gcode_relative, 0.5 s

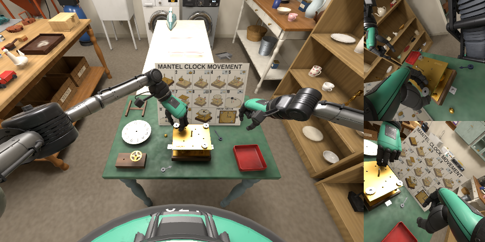R 425 -240 1036, 1 1 -100, 94 34 1, 17, tips 15 24 124, 15 69 125, 6 44 74, -9 40 66, -22 39 59. L 463 25 970, 1 0 -100, 49 87 1, 24, tips 13 -28 125, 24 -71 126, 6 -63 126, -10 -40 66, -21 -39 60. Base. Head 0 51. Camera 72 0 1489, 62 0 -78, 0 -100 0

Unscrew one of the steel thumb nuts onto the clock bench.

T2 G91 G1 X0.0 Y0.2 Z-1.2 A0.2 B-0.6 C45.1 S19.3
T2 M100 (thumb) 0.7 2.1 0.4
T2 M100 (index) 0.0 4.1 0.1
T2 M100 (middle) 0.4 -2.7 0.2
M100 (base) 1.1 0.0 0.0
